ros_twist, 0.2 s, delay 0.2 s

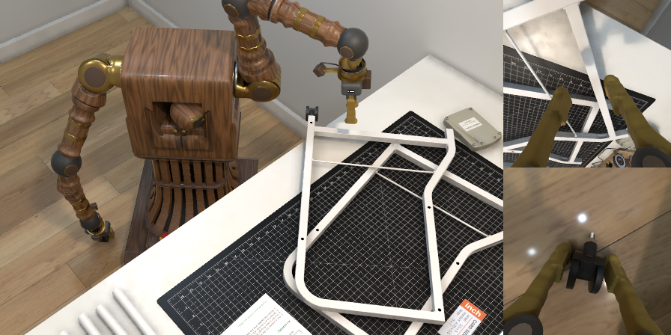R 94 -354 22, -34 -1 -94, -3 100 0, 41. L 239 470 877, -1 14 -99, -99 11 2, 43. Camera 1299 252 1878, -65 -2 -76, -5 100 1

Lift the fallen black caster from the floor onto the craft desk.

right_twist: {linear: {x: 0.000, y: 0.000, z: 0.000}, angular: {x: 0.00, y: 0.00, z: 0.00}}
right_gripper: {position: 0.001}
left_twist: {linear: {x: 0.000, y: 0.000, z: 0.000}, angular: {x: 0.00, y: 0.00, z: 0.00}}
left_gripper: {position: 0.043}
